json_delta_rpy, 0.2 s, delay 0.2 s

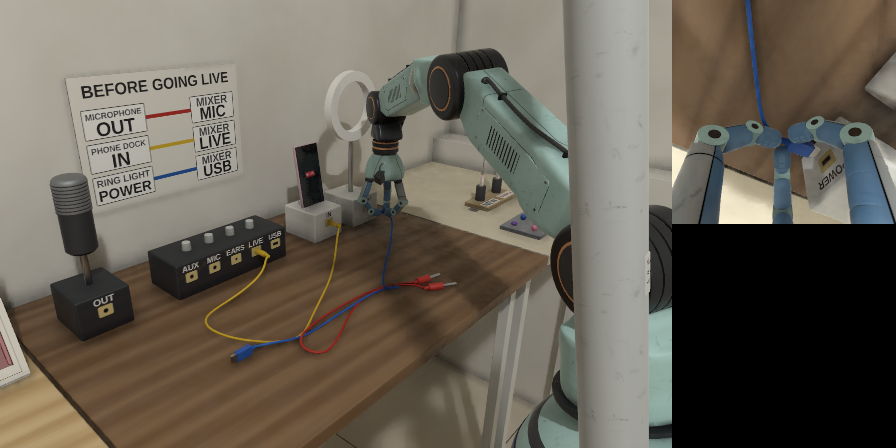R 553 -323 38, -2 0 -100, 100 1 -2, 13, tips 0 -12 131, 15 5 133, -14 6 134. Base. Camera -166 620 493, 63 -68 -38, -73 -68 0

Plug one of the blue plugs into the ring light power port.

{"arm": {"position": {"x": 0.3, "y": 0.9, "z": 0.6}, "rotation": {"roll": -0.3, "pitch": -0.2, "yaw": -0.1}, "grip": 0.00, "thumb": {"thumb_x": 0.0, "thumb_y": 1.2, "thumb_z": -0.1}}}
